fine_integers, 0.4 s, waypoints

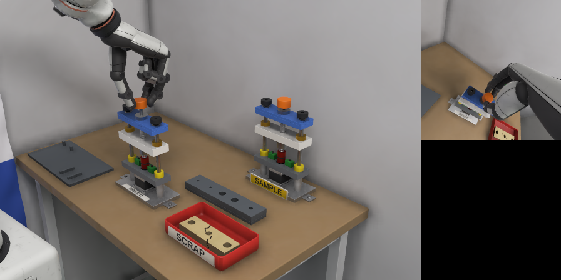R 547 98 241, 0 0 -100, 99 -11 0, 22, tips 22 44 176, 34 89 178, 9 86 177, -14 61 79, -31 60 72. Base. Camera -166 -754 651, 67 61 -42, 66 -75 -1
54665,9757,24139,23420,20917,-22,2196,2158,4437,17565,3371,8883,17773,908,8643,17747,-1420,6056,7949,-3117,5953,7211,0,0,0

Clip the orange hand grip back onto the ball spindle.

54556,9817,22508,23424,20927,-52,639,2458,8242,16067,3071,6783,17073,808,6743,16947,-1470,6043,7918,-3057,5947,7198,-8,-1,0
